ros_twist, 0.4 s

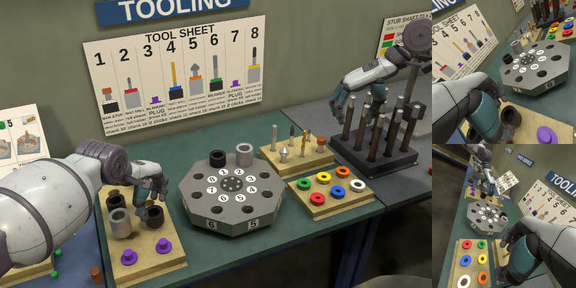R 721 -334 245, 1 0 -100, 55 84 1, 45, tips 22 25 153, 34 91 155, 9 91 154. L 768 241 105, 0 1 -100, -76 65 0, 56, tips 21 -20 153, 34 -96 155, 9 -96 155. Base. Camera 64 318 766, 77 -29 -57, -37 -93 -4

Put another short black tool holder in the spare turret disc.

right_twist: {linear: {x: 0.000, y: 0.000, z: 0.000}, angular: {x: 0.00, y: 0.00, z: 0.00}}
right_gripper: {position: 0.046}
right_thumb: {thumb_x: 0.000, thumb_y: 0.000, thumb_z: 0.000}
right_index: {index_x: 0.000, index_y: 0.000, index_z: 0.000}
right_middle: {middle_x: 0.000, middle_y: 0.000, middle_z: 0.000}
left_twist: {linear: {x: -0.001, y: -0.002, z: -0.075}, angular: {x: 0.00, y: 0.00, z: 0.02}}
left_gripper: {position: 0.047}
left_thumb: {thumb_x: 0.000, thumb_y: -0.012, thumb_z: 0.000}
left_index: {index_x: 0.001, index_y: 0.014, index_z: 0.000}
left_middle: {middle_x: 0.000, middle_y: 0.015, middle_z: 0.000}
cmd_vel: {linear: {x: 0.000, y: 0.000}, angular: {z: 0.000}}
